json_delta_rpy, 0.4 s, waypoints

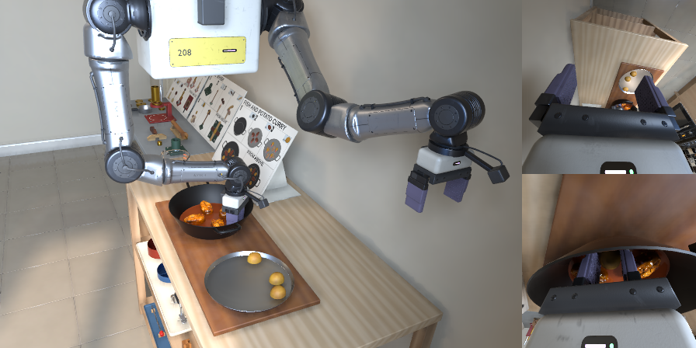R 103 80 41, 0 0 -100, 70 -72 0, 33. L 665 258 387, 0 1 -100, 0 -100 -1, 94. Base. Camera 1157 -384 786, -79 41 -45, 44 90 5

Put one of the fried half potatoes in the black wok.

{"right": {"position": {"x": 0.0, "y": 0.0, "z": -2.0}, "rotation": {"roll": 0.1, "pitch": 0.0, "yaw": 0.0}, "grip": 0.51}, "left": {"position": {"x": 0.9, "y": 0.1, "z": -0.4}, "rotation": {"roll": -0.3, "pitch": 0.0, "yaw": 0.0}}, "base": {"forward": -0.5, "left": -0.8, "turn_left": 0.0}}
